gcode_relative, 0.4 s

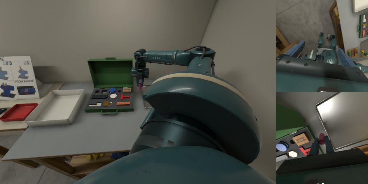R 341 -574 101, 1 -1 -100, -92 -38 0, 20. L 309 169 563, 0 0 -100, 0 -100 0, 110. Base. Head -60 41. Camera 71 -73 519, 38 -66 -65, -87 -50 0

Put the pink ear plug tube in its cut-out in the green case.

T1 G91 G1 X85.5 Y43.2 Z3.5 A0.3 B-0.1 C5.8 S15.1
